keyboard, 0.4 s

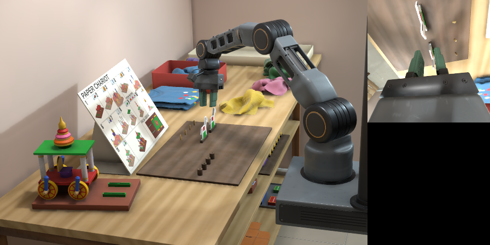R 51 696 2059, -6 97 -23, -90 5 43, 26. Base. Camera 815, -2 35 94, 100 5 0

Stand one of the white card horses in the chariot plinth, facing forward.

> d14 f3 w30 k1 q5 j3
